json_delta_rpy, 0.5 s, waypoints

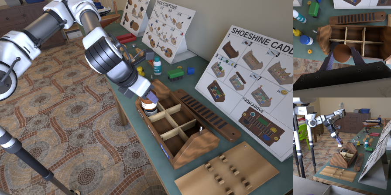R 603 -192 157, 50 5 -86, 8 -100 -1, 53. Base. Camera 369 -539 514, 41 63 -66, 79 -61 -9

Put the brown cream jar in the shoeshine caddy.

{"arm": {"position": {"x": 14.1, "y": -46.8, "z": -40.4}, "rotation": {"roll": -0.3, "pitch": 0.0, "yaw": -1.9}, "grip": 0.39}, "base": {"forward": -0.2, "left": 0.3, "turn_left": 0.0}}
